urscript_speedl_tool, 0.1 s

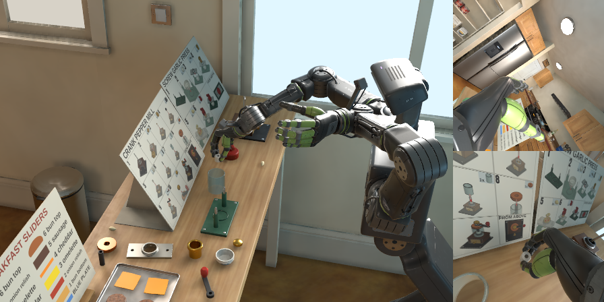R -20 1233 1792, -22 96 -14, -55 0 84, 17, tips 15 30 124, 24 62 126, 6 62 125, -10 40 60, -21 40 54. L 137 755 1266, -98 -17 13, 11 9 99, 96, tips 15 12 123, 21 -106 124, 4 -106 125, -13 -107 122, -28 -104 102. Base. Camera 1291, 0 56 83, 100 -1 0

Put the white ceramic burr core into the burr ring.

speedl(in_tool([-0.107, 0.110, -0.158, -0.03, 0.01, 0.06]), a=5) # right
rq_move(251) # right
set_thumb([0.000, 0.000, 0.000]) # right
set_index([0.000, 0.000, 0.000]) # right
set_middle([0.000, 0.000, 0.000]) # right
set_ring([0.001, 0.010, -0.024]) # right
set_little([0.000, 0.000, 0.000]) # right
speedl(in_tool([0.001, 0.004, 0.000, 0.00, 0.00, 0.00]), a=5) # left
rq_move(0) # left
set_thumb([0.000, 0.000, 0.000]) # left
set_index([0.000, 0.000, 0.000]) # left
set_middle([0.000, 0.000, 0.000]) # left
set_ring([0.000, 0.000, 0.000]) # left
set_little([0.000, 0.000, 0.000]) # left
set_base([0.000, 0.000, 0.00])
